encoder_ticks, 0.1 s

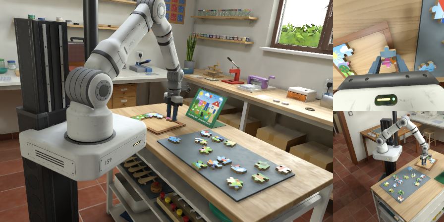R joints -87 45 99 0 36 26, 89 556 68, 0 0 -100, 87 -49 0, 43. Torso joints 525. Base. Camera 617 -569 507, -42 85 -31, 88 47 8
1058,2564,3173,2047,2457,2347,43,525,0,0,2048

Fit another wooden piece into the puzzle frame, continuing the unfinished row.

987,2587,3122,2054,2482,2343,33,525,0,0,2048
